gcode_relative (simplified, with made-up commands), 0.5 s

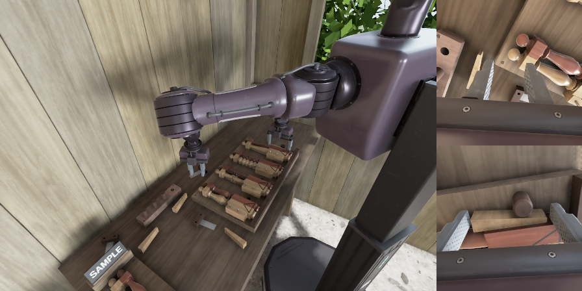R 445 -47 854, -3 -1 -100, -89 -45 3, 101. L 388 435 932, 0 0 -100, -59 -80 0, 39. Base. Camera -259 608 1546, 74 -32 -59, -43 -90 -6

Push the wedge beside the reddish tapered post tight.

T1 G91 G1 X-8.8 Y-5.5 Z7.5 A-3.9 B7.0 C1.0 S101.4
T2 G91 G1 X0.2 Y0.4 Z-0.2
